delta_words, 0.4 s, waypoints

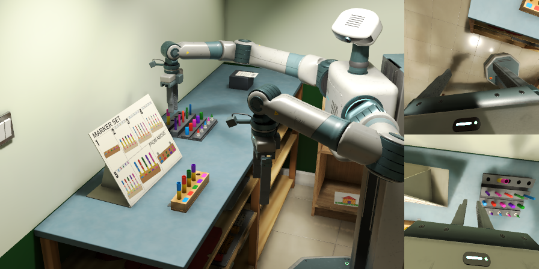R -130 875 2112, 0 100 -1, 40 1 92, 28. L 159 754 1254, 0 100 0, -4 0 100, 128. Base. Camera 1836, 0 43 90, 100 0 0

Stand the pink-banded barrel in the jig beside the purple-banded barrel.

R left 30 down 31 away 129 tipaway 1 ccw 2 L right 0 tipaway 0
